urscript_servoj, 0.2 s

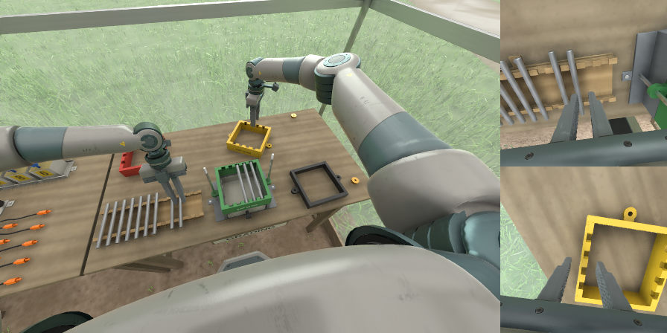R joints 88 18 -110 49 -78 72 -27, 790 -214 74, 0 0 -100, -83 56 0, 46. L joints 87 39 -109 115 -82 77 -107, 437 176 72, -34 -1 -94, 1 -100 1, 19. Torso joints 763. Base. Camera 127 -17 656, 55 -14 -82, -25 -97 0
servoj([1.5280, 0.3176, -1.9240, 0.8513, -1.3563, 1.2628, -0.4723]) # right
rq_move(163) # right
servoj([1.5126, 0.6738, -1.8999, 1.9987, -1.4231, 1.3409, -1.8674]) # left
rq_move(218) # left
set_torso([0.763])
set_base([0.000, 0.000, 0.0000])

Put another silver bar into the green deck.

servoj([1.5268, 0.3164, -1.9237, 0.8475, -1.3559, 1.2633, -0.4747]) # right
servoj([1.4746, 0.6896, -1.9312, 1.9857, -1.4709, 1.3110, -1.8900]) # left
set_base([0.000, 0.000, 0.0002])
